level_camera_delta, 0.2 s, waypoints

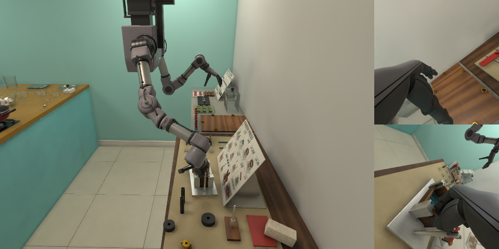R 77 704 919, 36 93 6, -11 -2 99, 5, tips 15 35 124, 21 55 126, 5 55 125, -12 43 56, -28 40 51. L 199 452 1731, 0 100 0, -100 0 5, 96, tips 15 12 123, 26 -105 124, 5 -106 125, -16 -106 122, -40 -102 103. Base. Camera 788, 0 41 91, 100 0 0

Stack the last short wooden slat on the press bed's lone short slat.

R501497499500500500501t500500500i500501500m500501500r500500500l500500500 L500500500t500500500 B500500500
